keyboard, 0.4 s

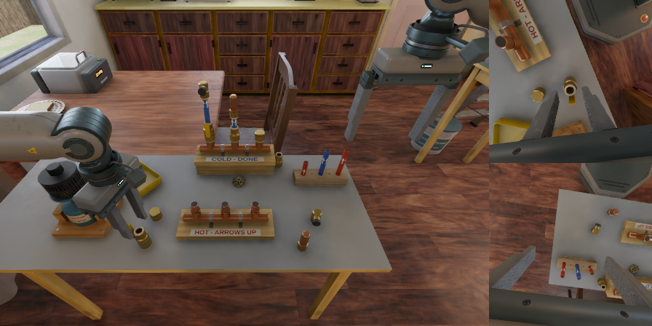R 292 302 412, 0 100 0, -100 0 0, 128. L -259 491 314, 0 100 0, -28 0 -96, 44. Base. Head 0 43. Camera 588, 0 69 73, 100 0 0

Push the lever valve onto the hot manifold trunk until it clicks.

L> f9
